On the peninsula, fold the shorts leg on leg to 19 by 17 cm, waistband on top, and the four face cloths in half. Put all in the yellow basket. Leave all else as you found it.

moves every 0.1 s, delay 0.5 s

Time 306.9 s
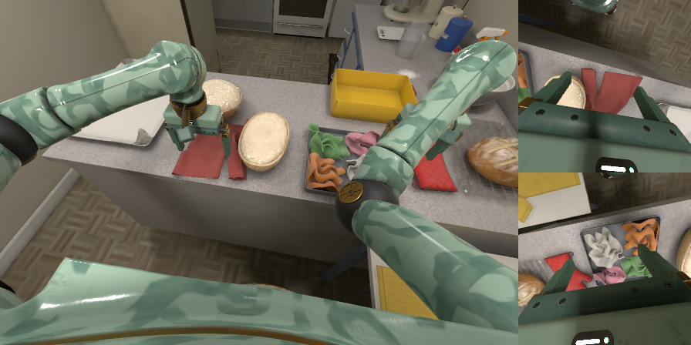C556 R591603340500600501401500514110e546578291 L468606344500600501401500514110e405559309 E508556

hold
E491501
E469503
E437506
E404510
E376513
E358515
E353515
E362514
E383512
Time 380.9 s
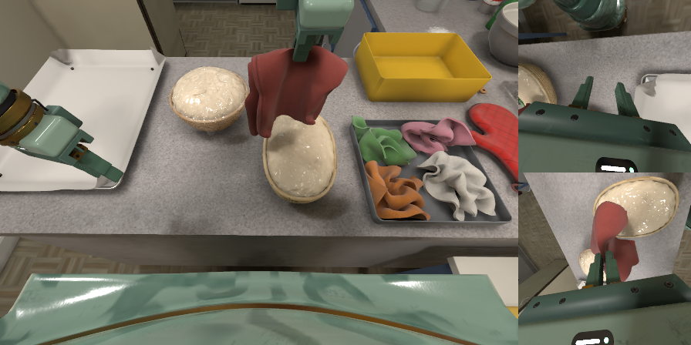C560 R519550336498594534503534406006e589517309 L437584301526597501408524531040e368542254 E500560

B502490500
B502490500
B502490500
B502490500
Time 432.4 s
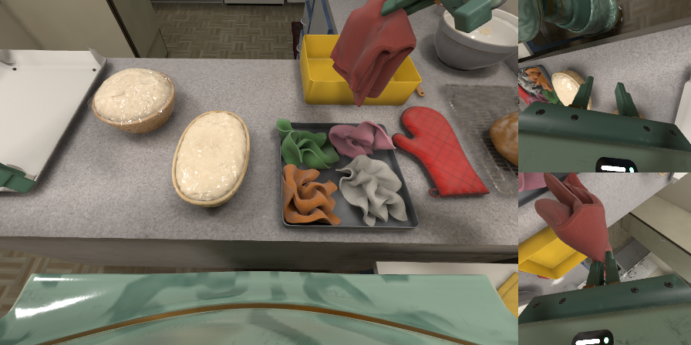C560 R558546361458568560414450496005e629536281 L411576292534594502416530546040e368517224 E500560

R501499502
R508500515500500498500
R516500529500501497500
R520501535500502496500
R520501535501502496500
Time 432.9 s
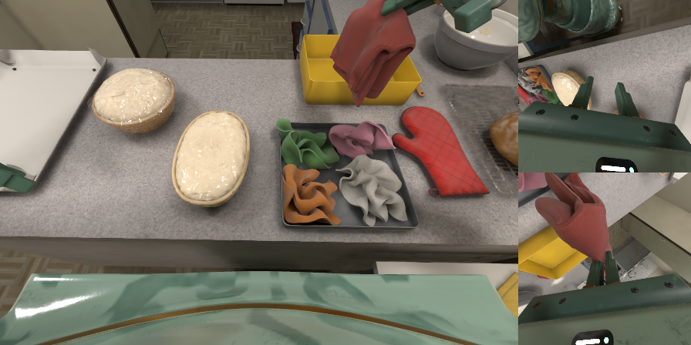C560 R558546361458568560414450496005e629536281 L411576292534594502416530546040e368517224 E500560

R520500533501501495500
R521500533501501495500
R521501532501502496500
R521502530501502496500
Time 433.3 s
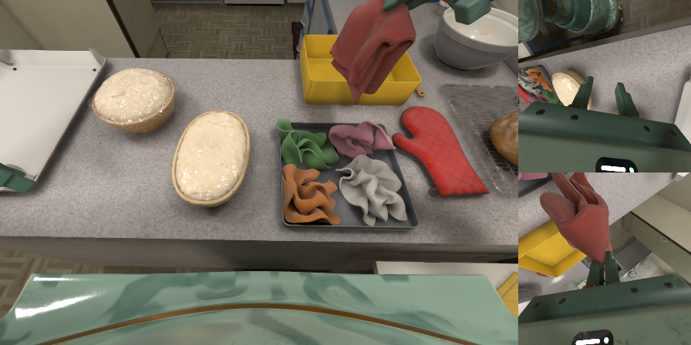C560 R561547367459569559413451497005e627536284 L411576292534594502416530546040e368517224 E500560

R522501528501502495500
R522501527501502495500
R522502526501502495500
R522503525501502496500
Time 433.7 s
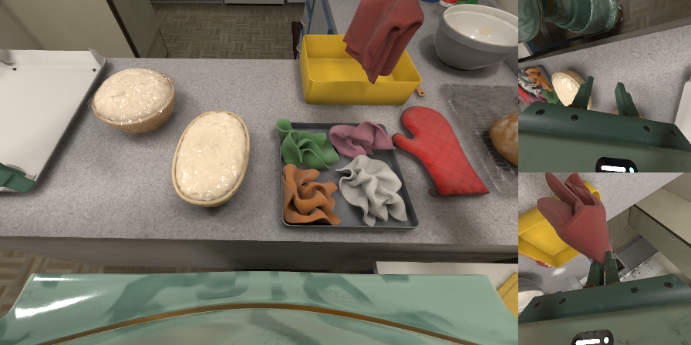C560 R570547382464572560410457498005e621536291 L411576292534594502416529546040e368517224 E500560

R524504525501501497500
R526507525
R526512525
R526516523
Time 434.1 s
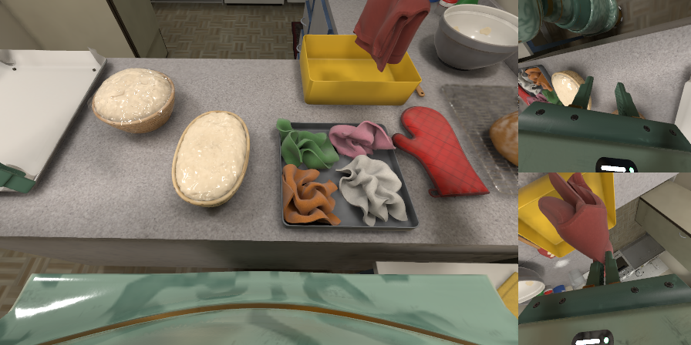C560 R578548394469573561407462499005e615535297 L411576292534594502416529546040e368517223 E500560

R521518518
R515519512
R508518505500501499500
R503517501
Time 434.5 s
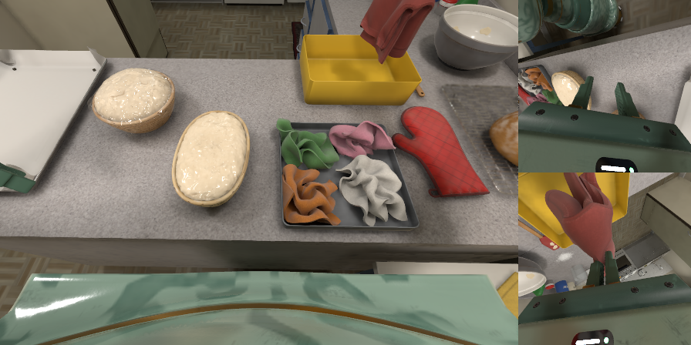C560 R588550405472574561406465500005e607533303 L411576292534594502416529546040e368517223 E500560

R502517500
R501517500
R500517500
R500515499
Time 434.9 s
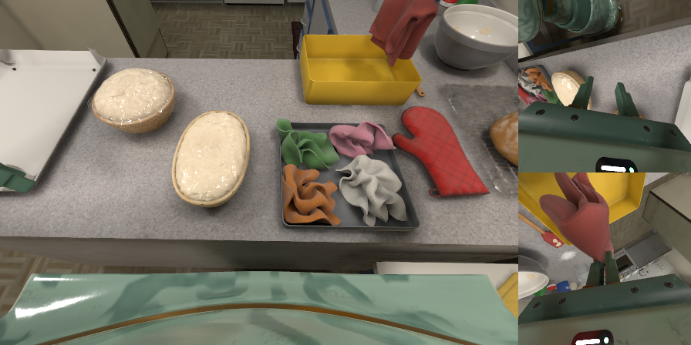C560 R596558413472574562406465499005e593529309 L411576292534594502416529546040e368517223 E500560

R500510499
hold
hold
hold
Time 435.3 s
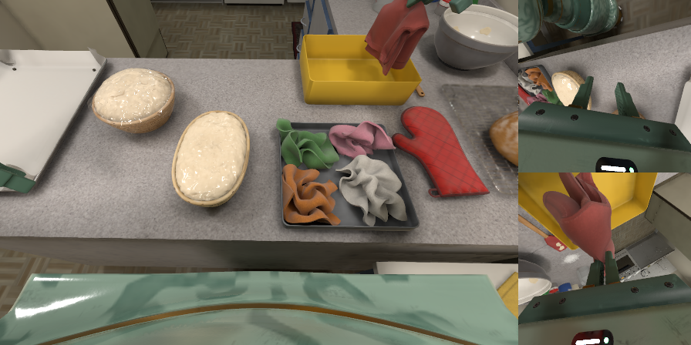C560 R597566413473574562406466500005e593532310 L411576292534594502416530546040e368517223 E500560

hold
hold
hold
hold
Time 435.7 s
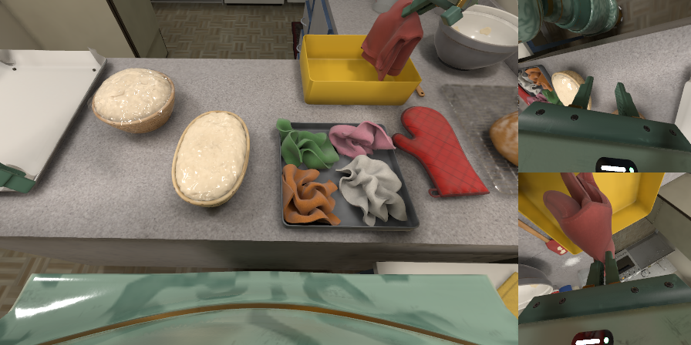C560 R597570413473574562406466500005e595536309 L411576292534594502416530546040e368517223 E500560

hold
hold
hold
hold
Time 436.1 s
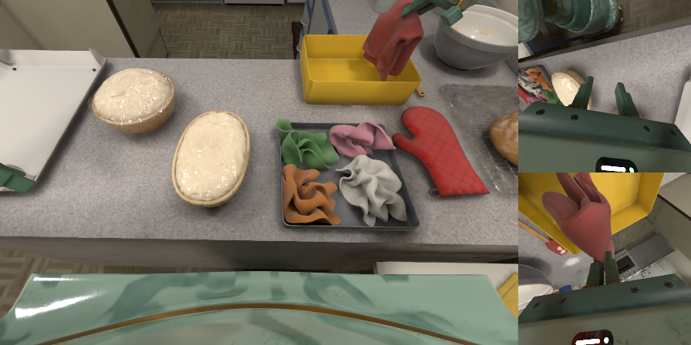C560 R597570413473574562406466500005e595536309 L411576292534594502416530546040e368517223 E500560

hold
hold
hold
R500507499
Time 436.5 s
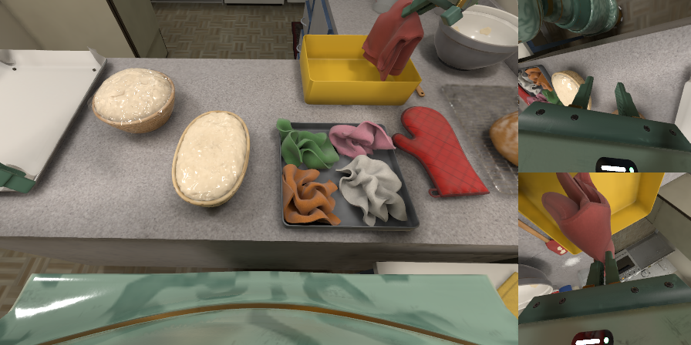C560 R597570413473574562406466500005e595536309 L411576292534594502416530546040e368517223 E500560

R500514499
R500517499
R498516499
R495515499500500499500
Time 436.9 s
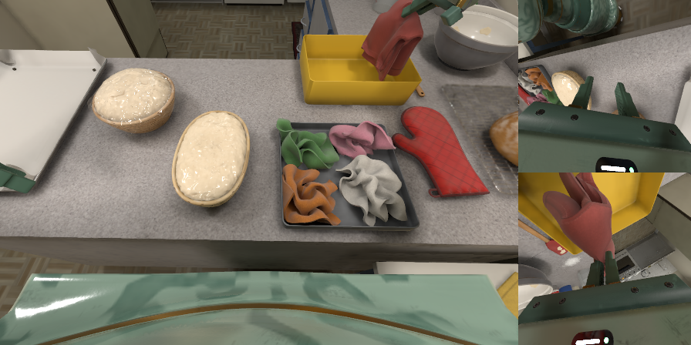C560 R597570413473574562406466500005e595536309 L411576292534594502416530546040e368517223 E500560

R492514499500500497500
R488512500501500496500
R484512499500500497500
R482512499500500498500
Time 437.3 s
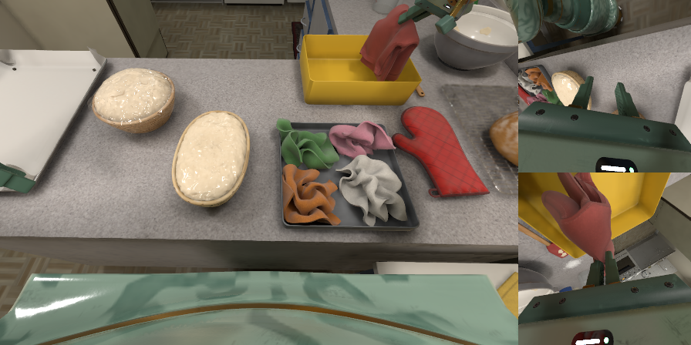C560 R597575413473574562406466500005e595539309 L411576292534594502416530546040e368517223 E500560

R481513499500500497500e502506498
R482513500500500496500
R483514499500499496500
R483515499500499496500
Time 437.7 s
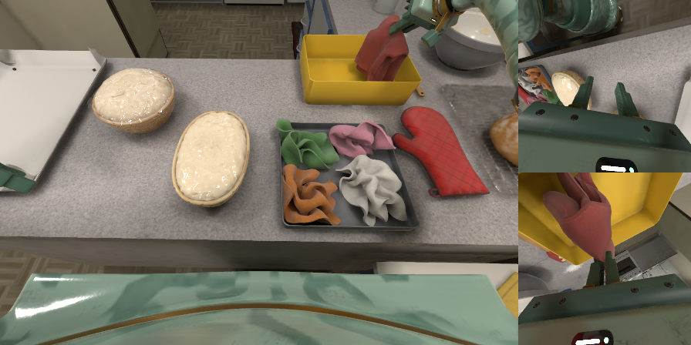C560 R594582413476575562405469500005e597544307 L411576292534594502416530546040e368517223 E500560

R483515500500500495500
R482514500500500495500
R481515499500500495500
R482515499500500495500
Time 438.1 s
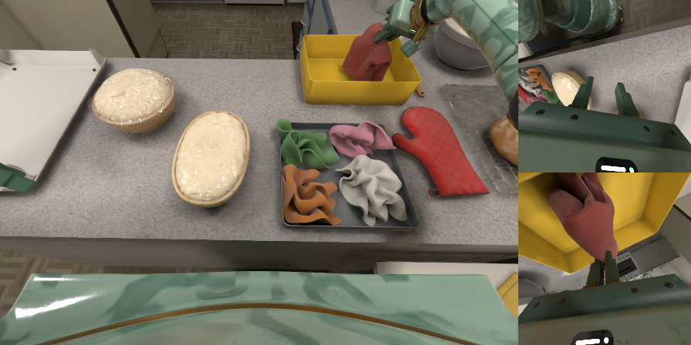C560 R586587413480576562404474501005e598547307 L411576292534594502416530546040e368517223 E500560

R482515500500500495500
R482514500500500494500
R482514500500500493500
R482514500501500493500
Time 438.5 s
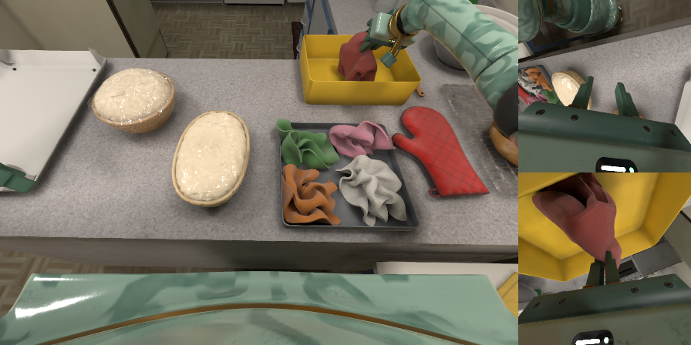C560 R579594413484577561402480500005e595550307 L411576292534594502416530546040e368517223 E500560

R483514499500500493500
R482514499500500493500
R482514500500500492500
R482514500500500492500
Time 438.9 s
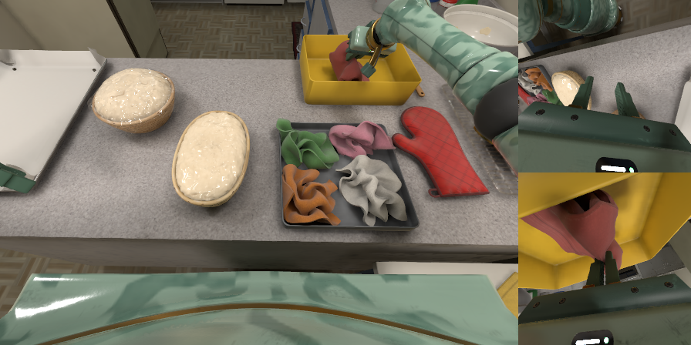C560 R571601413490578561401488500005e591553308 L411576292534594502416530546040e368517223 E500560

R484512499500500493500
R490507499
hold
hold
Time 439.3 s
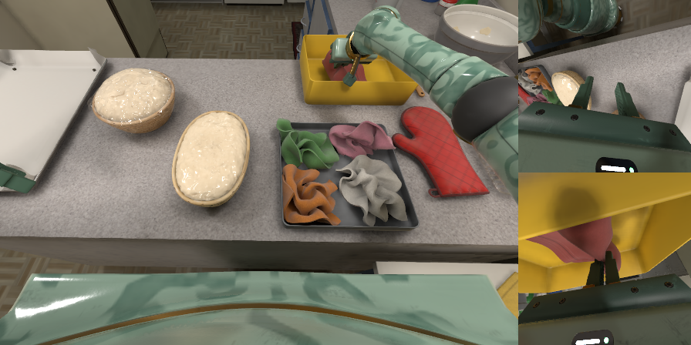C560 R564607413498579562400498500005e584555310 L411576292534594502416530546040e368517223 E500560

hold
hold
R499500500500500500510
R499501500500500500518
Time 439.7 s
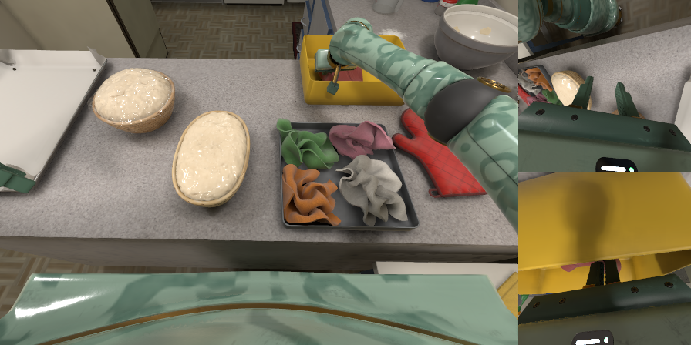C560 R557612413506579562400507500005e577556311 L411576292534594502416530546040e368517223 E500560

hold
R499501499500500500512
hold
R499499499
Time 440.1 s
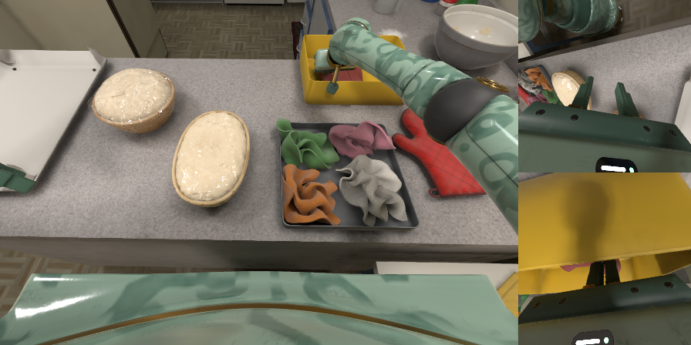C560 R557612413505579562400507500005e576556311 L411576292534594502416530546040e368517224 E500560

R499493500
R498486499500500500503
R498478499
R498472498e511486502
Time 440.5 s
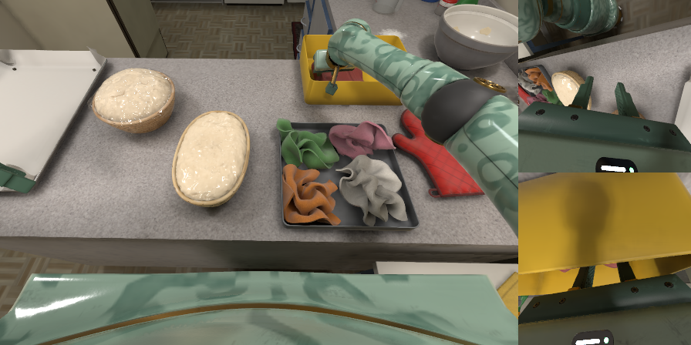C560 R557612413505579561400507500035e576556311 L411576292534594502416530546040e368517223 E500560

R499469498
R500470497499500500506
R502474495495500500500
R504478492490500501504
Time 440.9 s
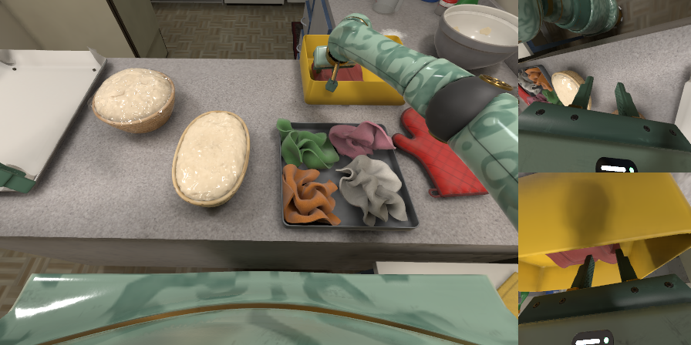C560 R556609413505579561400507500038e577556311 L411576292534594502416530546040e368517223 E500560

R507479488488500502500
R511480485488499502504
R516480482487499502500
R519481479487500502504
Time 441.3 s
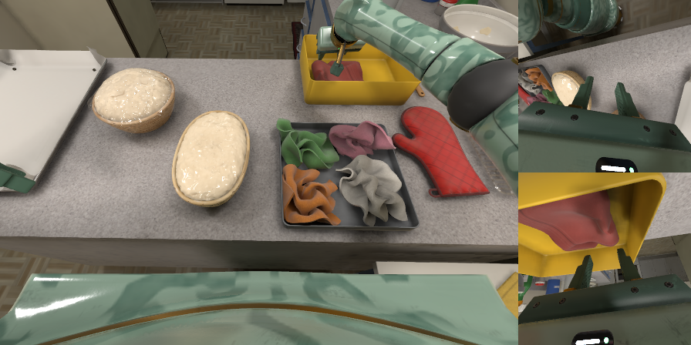C560 R556596412505579561400507500044e581550312 L411576292534594502416530546040e368517224 E500560

R521481476487500502500
R523481474487500502504
R527482472487500501500
R527484472488499501500
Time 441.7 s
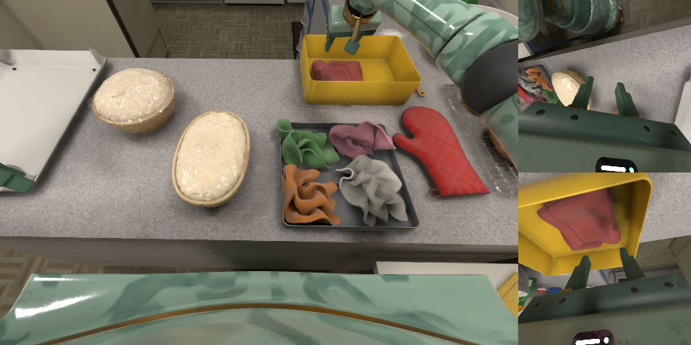C560 R559588406503588547400504498052e582544313 L411576292534594502416530546040e368517223 E500560

R517490482492499501500
R507496493
hold
hold
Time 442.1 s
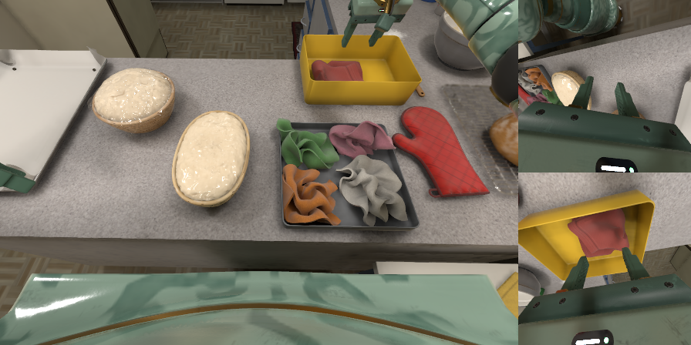C560 R568580396500595530400501497060e588539312 L411576292534594502416530546040e368517223 E500560

R501501480497500500500e519501492
R501501460495498500497e536503483
R502501450494497500500
R502501449493497500500
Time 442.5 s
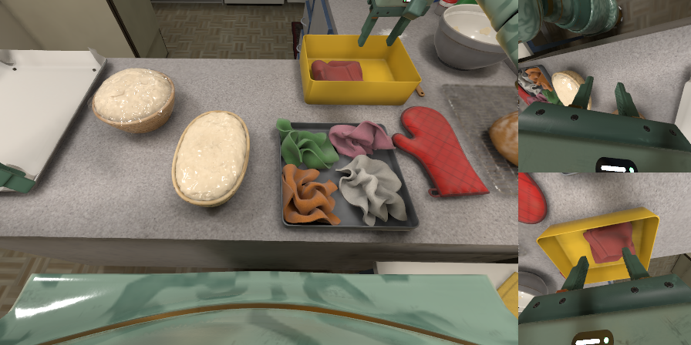C560 R574576391499598521400500496060e593537310 L411576292534594502416530546040e368517223 E500560

R501502451492497500500
R501502451492497500500
R501502451492497500500
R502501450493497500497
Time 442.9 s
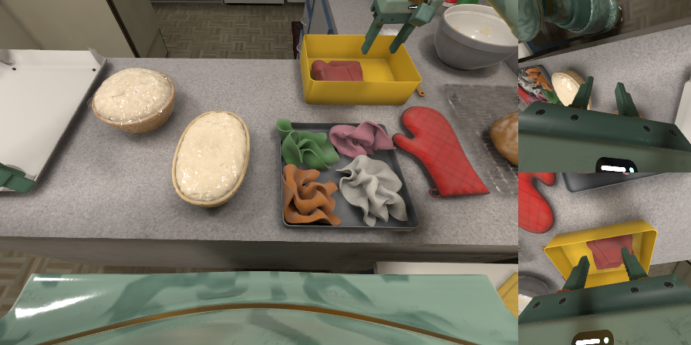C560 R574576380499598518400500495057e600537306 L411576292534594502416530546040e368517223 E500560

R501501450493497500500
R501501451493497500497
R501501451492497500500
R501501450492497501500
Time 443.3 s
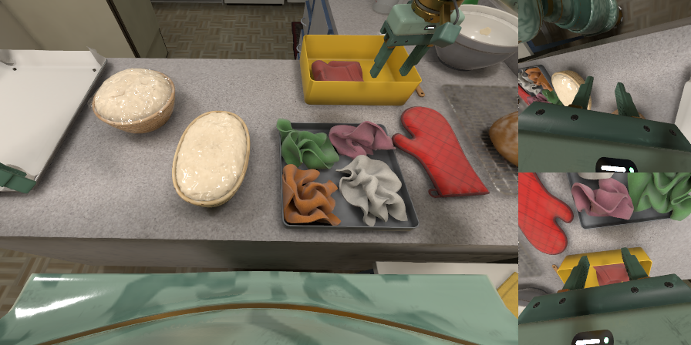C560 R575577360500600509400500490057e614538297 L411576292534594502417530546040e368517223 E500560

R502502450493497500500
R502501450493497500497
R501501451493497500500
R501501455493497500500
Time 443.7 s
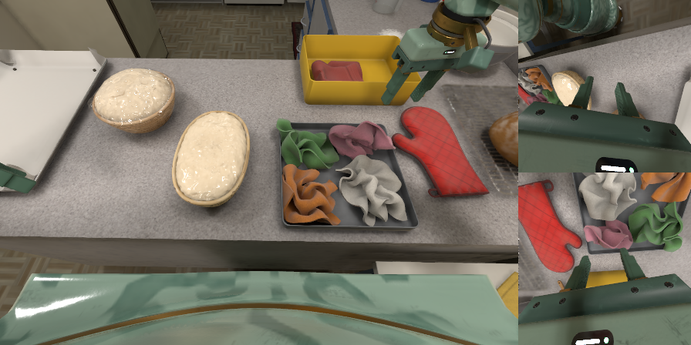C560 R576578340500600501401500486053e623536288 L411576292534594502416530546040e368517224 E500560

R501501471495498500500
R500500488
hold
hold
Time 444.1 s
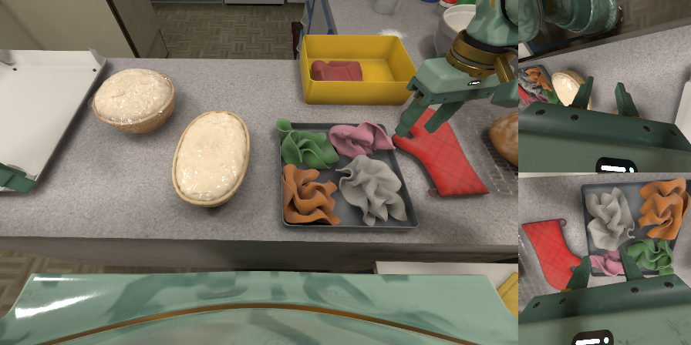C560 R576578320500600492402498482050e631534279 L411576292534594502416530546040e368517224 E500560

R483500498500502505496
R466501496501504510492
R459503495502505513500
R460504495502505514496
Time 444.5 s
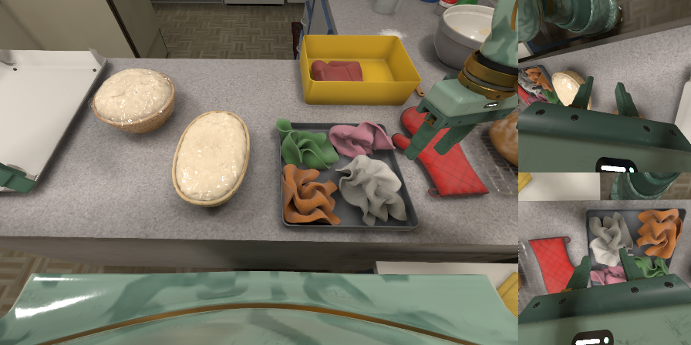C560 R577579310500599487402498480050e634533273 L411576292534594502416530546040e368517224 E500560

R463505495502505514500
R465506496502504513495
R466508497502504513500
R467508497502505514496
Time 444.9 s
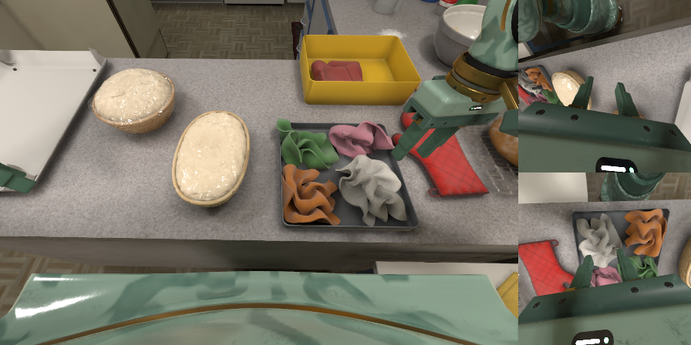C560 R568579309491599487402489483042e633534275 L411576292534594502416530546040e368517224 E500560

R469509497502505514500
R471510498502505514496
R473510499502505514500
R475511499502505513500
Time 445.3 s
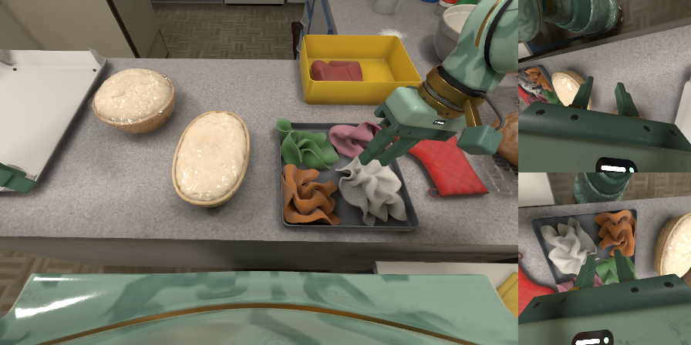C560 R552582307472596491405471489033e631538278 L411576292534594502416530546040e368517224 E500560

R479514499501503508500
R481518499501501504496
R482523500e489521509
R484527499500500500497
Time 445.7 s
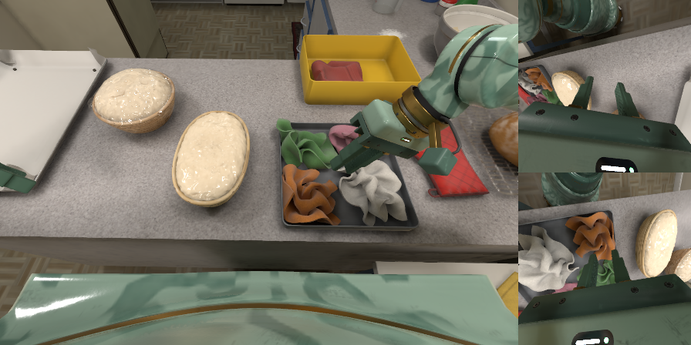C560 R540586306454589496411454495025e630544278 L411576292534594502416530546040e368517224 E500560

R486530499500500500500
R489529499
R494519499
hold
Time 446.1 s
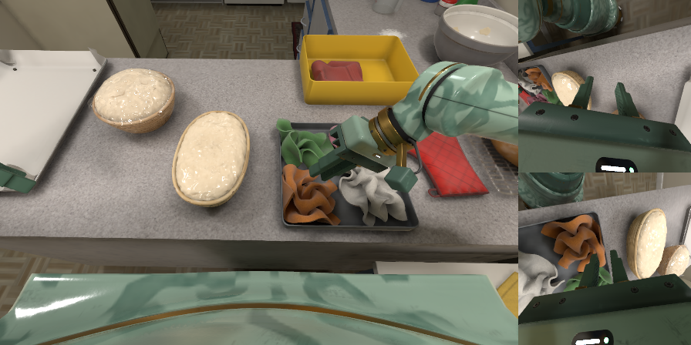C560 R531593306446584498416446497021e628550279 L411576292534594502416530546040e368517224 E500560

R500500500
hold
hold
hold
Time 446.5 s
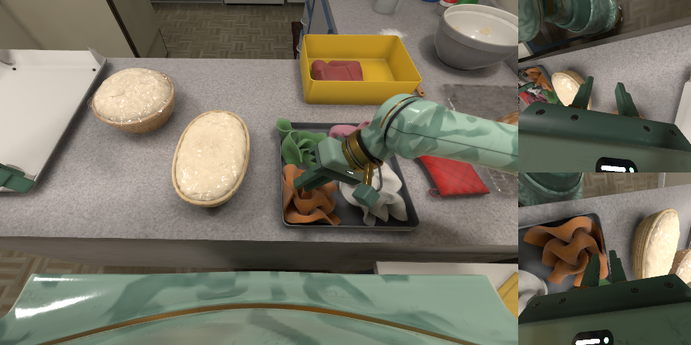C560 R525605305446584498416446497018e624559282 L411575292534594502416530546040e368516223 E500560

R493506498
R487513496
R487514497
R490512499
R493511499
R494509499
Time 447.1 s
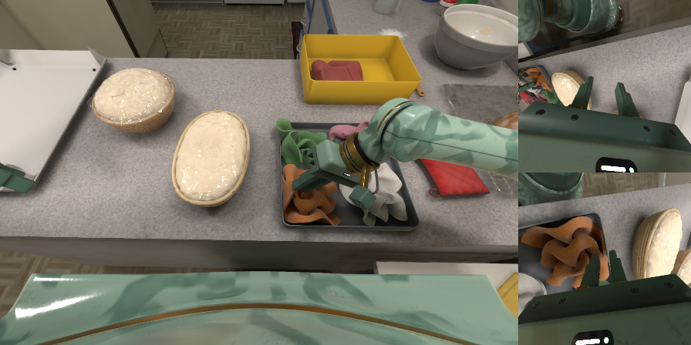C560 R525605305446584498416446497018e623560282 L411576292534594502416530546040e368517223 E500560

R496506500
R497504500
R499502500
hold
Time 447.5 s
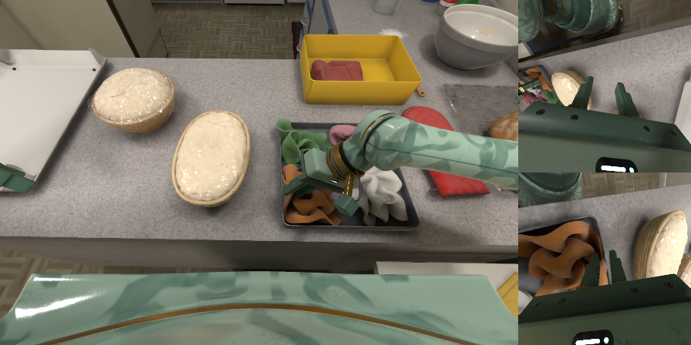C560 R520611304446584498416446497018e619564284 L411576292534594502416530546040e368517223 E500560

hold
R500500500500500500492
hold
hold
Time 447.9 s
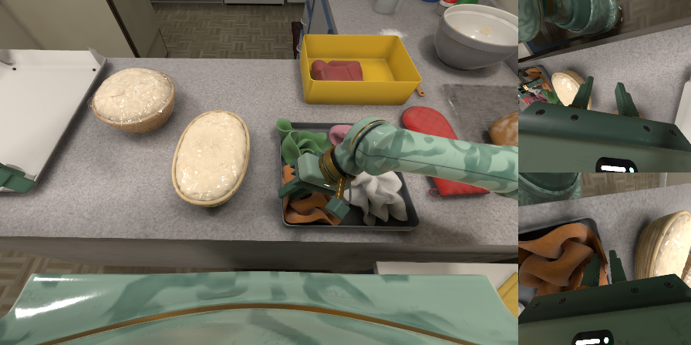C560 R518614304446584498416446497018e617567284 L411576292534594502416530546040e368517223 E500560

R501499499500500500497
hold
R500500500500500500505
hold
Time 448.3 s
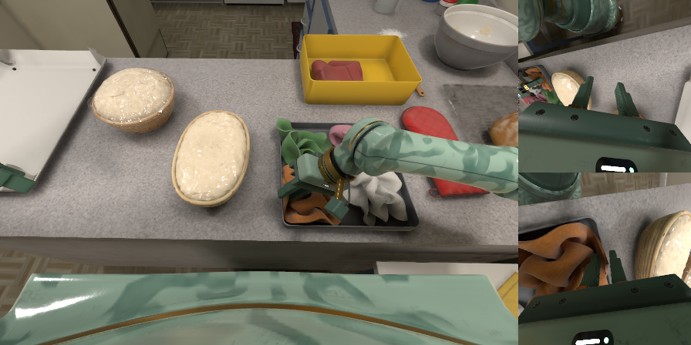C560 R518614304446584498416446497010e617567284 L411576292534594502416530546040e368517223 E500560

hold
R500499499500500500495
hold
hold
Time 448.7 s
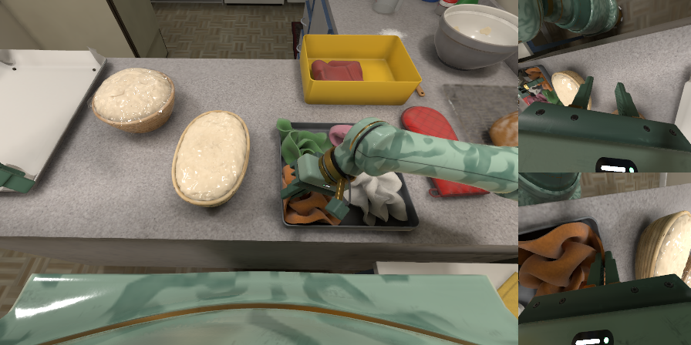C560 R518614304446584498416446497006e618567284 L411575292534594502416530546040e368517223 E500560

R500500500
hold
R500500500500500500490
hold
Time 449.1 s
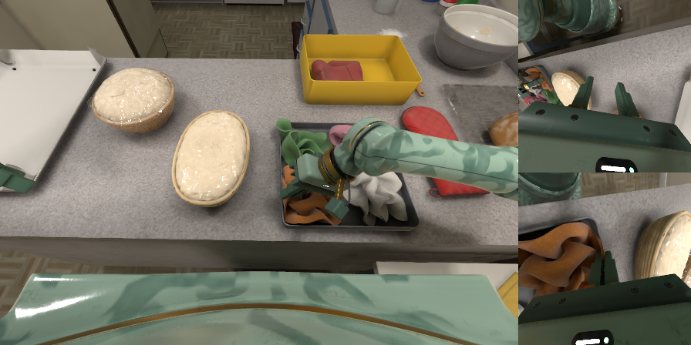C560 R518614304446584498416446497003e617567284 L411576292534594502416530546040e368517223 E500560

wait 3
R505487501501498500500
R509474502503496500500
R511467502503495500500
R510467502503495500500
R509467502503495500500
R508467502503495500500
R507466502503494500500
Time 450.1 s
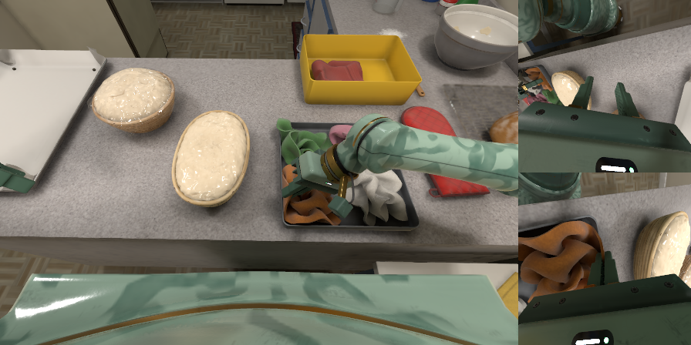C560 R520611305446584498416446495003e618566284 L411576292534594502416530546040e368517223 E500560

R506465502504494500500
R505464502506492501500
R504463502508489502500
R503461503509487503500
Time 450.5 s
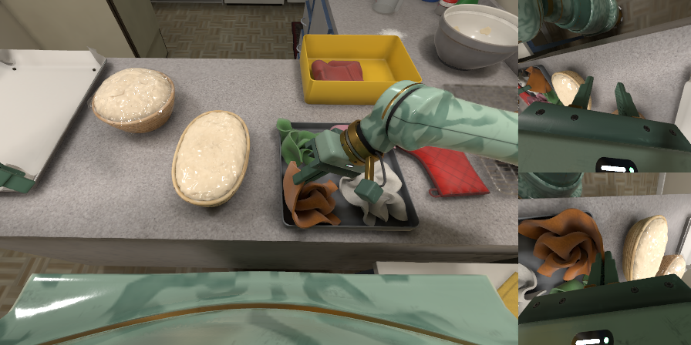C560 R524597306446584499417446487003e622557285 L411576292534594502416530546040e368517223 E500560

R503459503509487503500
R503459503509487503500
R502459502509487503500
R502458503510487503500
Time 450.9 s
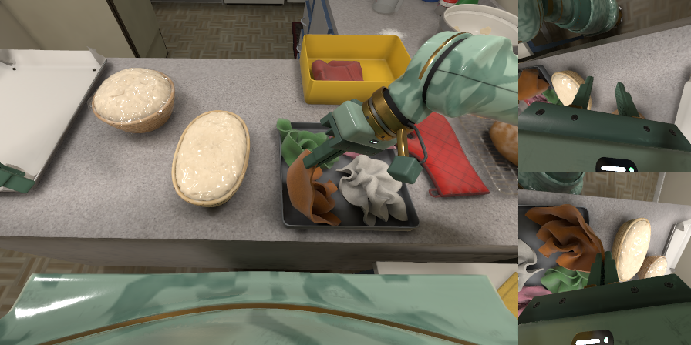C560 R526582307445583499419447474003e624548285 L411576292534594502416530546040e368517223 E500560

R501458503510487503500
R501459503509487503500
R501462503509487503500
R500463503509487503500
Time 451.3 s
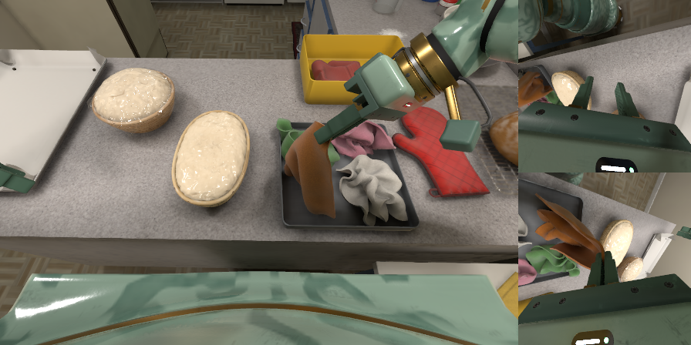C560 R527564308441581499429448453003e625541286 L411576292534594502416530546040e368517223 E500560

R500465504509488503500
R499467505510488503500
R498469506511488503500
R497470506511488502500
